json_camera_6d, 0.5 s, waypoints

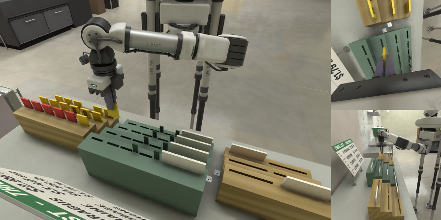R -171 -16 621, -2 77 64, 36 -59 72, 5. Base. Camera 623, 1 -77 -64
{"arm": {"position": [-0.171, -0.016, 0.621], "rotation": [-0.935, -0.241, 0.262, 0.355, -0.593, 0.723], "gripper": 0.005}, "base": [0.000, 0.000, 0.000]}

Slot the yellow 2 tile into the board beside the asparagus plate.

{"arm": {"position": [-0.067, 0.042, 0.515], "rotation": [-0.935, -0.238, 0.263, 0.354, -0.592, 0.724], "gripper": 0.000}, "base": [0.000, 0.000, 0.000]}
